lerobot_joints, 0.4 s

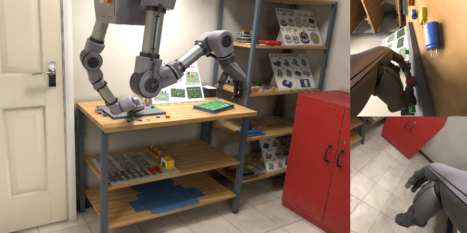R joints -15 3 140 0 -100 0, 313 -288 283, -21 -5 -98, 98 0 -21, 60, tips 15 9 125, 24 84 126, 5 84 125, -14 85 122, -36 84 110. L joints -21 13 55 -104 -47 91, 257 492 26, 1 84 -54, -97 -13 -22, 7, tips 15 -30 108, 22 -60 110, 5 -44 68, -12 -41 60, -27 -39 54. Torso joints 659. Base. Camera -538 -1322 564, 49 83 -27, 87 -50 6
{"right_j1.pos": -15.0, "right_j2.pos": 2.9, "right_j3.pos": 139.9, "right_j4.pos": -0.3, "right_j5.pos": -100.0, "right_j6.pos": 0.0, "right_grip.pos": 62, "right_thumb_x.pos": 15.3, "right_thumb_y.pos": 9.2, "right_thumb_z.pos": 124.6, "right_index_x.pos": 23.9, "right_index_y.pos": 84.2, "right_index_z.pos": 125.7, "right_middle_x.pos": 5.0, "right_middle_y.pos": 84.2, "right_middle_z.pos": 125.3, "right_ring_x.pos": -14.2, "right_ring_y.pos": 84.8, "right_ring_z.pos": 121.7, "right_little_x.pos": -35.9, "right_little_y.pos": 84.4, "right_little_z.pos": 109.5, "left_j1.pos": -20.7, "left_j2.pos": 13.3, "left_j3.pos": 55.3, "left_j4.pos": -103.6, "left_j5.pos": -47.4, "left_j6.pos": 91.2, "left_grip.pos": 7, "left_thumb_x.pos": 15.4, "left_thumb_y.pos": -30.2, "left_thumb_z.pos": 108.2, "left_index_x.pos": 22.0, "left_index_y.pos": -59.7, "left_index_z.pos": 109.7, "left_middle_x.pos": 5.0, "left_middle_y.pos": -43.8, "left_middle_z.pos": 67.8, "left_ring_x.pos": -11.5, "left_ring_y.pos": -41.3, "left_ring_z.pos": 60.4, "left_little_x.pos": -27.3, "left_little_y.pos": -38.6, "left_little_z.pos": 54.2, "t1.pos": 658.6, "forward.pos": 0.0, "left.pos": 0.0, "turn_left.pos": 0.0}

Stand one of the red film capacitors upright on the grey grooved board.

{"right_j1.pos": -14.9, "right_j2.pos": 2.6, "right_j3.pos": 139.9, "right_j4.pos": -0.5, "right_j5.pos": -100.0, "right_j6.pos": -0.2, "right_grip.pos": 63, "right_thumb_x.pos": 15.4, "right_thumb_y.pos": 8.8, "right_thumb_z.pos": 124.5, "right_index_x.pos": 24.0, "right_index_y.pos": 84.4, "right_index_z.pos": 125.7, "right_middle_x.pos": 5.0, "right_middle_y.pos": 83.7, "right_middle_z.pos": 125.3, "right_ring_x.pos": -14.6, "right_ring_y.pos": 85.5, "right_ring_z.pos": 121.7, "right_little_x.pos": -35.8, "right_little_y.pos": 84.3, "right_little_z.pos": 109.7, "left_j1.pos": -20.6, "left_j2.pos": 13.3, "left_j3.pos": 55.1, "left_j4.pos": -103.7, "left_j5.pos": -47.4, "left_j6.pos": 91.4, "left_grip.pos": 8, "left_thumb_x.pos": 15.4, "left_thumb_y.pos": -29.2, "left_thumb_z.pos": 108.2, "left_index_x.pos": 22.0, "left_index_y.pos": -60.8, "left_index_z.pos": 109.6, "left_middle_x.pos": 5.0, "left_middle_y.pos": -43.8, "left_middle_z.pos": 67.9, "left_ring_x.pos": -11.4, "left_ring_y.pos": -41.1, "left_ring_z.pos": 59.6, "left_little_x.pos": -27.1, "left_little_y.pos": -38.6, "left_little_z.pos": 54.1, "t1.pos": 658.5, "forward.pos": -0.2, "left.pos": 0.1, "turn_left.pos": 0.0}
